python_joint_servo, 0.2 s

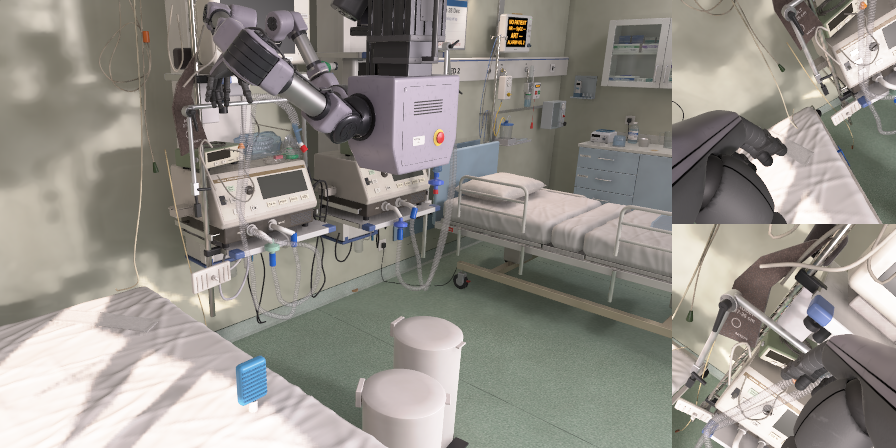R joints 88 -23 62 164 114 -168, 619 56 876, 0 0 -100, 100 0 0, 96, tips 15 -12 123, 26 105 124, 5 106 125, -16 106 122, -40 102 103. L joints 30 119 116 -64 79 -148, 318 352 844, -14 -8 -99, -98 -12 15, 96, tips 15 12 123, 26 -105 124, 5 -106 125, -16 -106 122, -40 -102 103. Torso joints 727. Base. Camera -1026 1216 972, 70 -65 -30, -68 -73 0
right.servo_j([1.536, -0.405, 1.081, 2.859, 1.995, -2.939])
right.gripper.move(0.096)
right.move_thumb(0.015, -0.012, 0.123)
right.move_index(0.026, 0.105, 0.124)
right.move_middle(0.005, 0.106, 0.125)
right.move_ring(-0.016, 0.106, 0.122)
right.move_little(-0.040, 0.102, 0.103)
left.servo_j([0.520, 2.073, 2.031, -1.110, 1.376, -2.592])
left.gripper.move(0.096)
left.move_thumb(0.015, 0.012, 0.123)
left.move_index(0.026, -0.105, 0.124)
left.move_middle(0.005, -0.106, 0.125)
left.move_ring(-0.016, -0.106, 0.122)
left.move_little(-0.040, -0.102, 0.103)
torso.move(0.727)
base.move(0.000, 0.000, 0.000)

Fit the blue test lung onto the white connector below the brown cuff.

left.servo_j([0.435, 1.947, 2.025, -1.220, 1.454, -2.456])
